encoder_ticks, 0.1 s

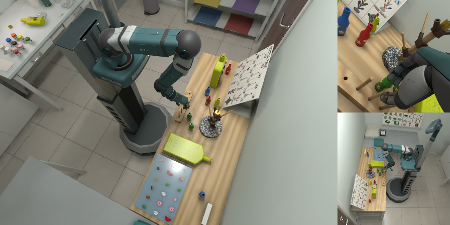R joints -5 70 138 -66 1, 368 44 135, 0 1 -100, 100 8 0, 24, tips 15 28 124, 22 67 126, 4 66 125. Torso joints 858. Base. Camera 550 -421 1163, -21 35 -91, 91 41 -6
1988,2844,3623,1301,2056,24,15,28,124,22,67,126,4,66,125,858,0,0,2048

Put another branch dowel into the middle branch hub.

1992,2846,3622,1303,2051,24,15,28,124,22,67,126,4,66,125,858,0,0,2048
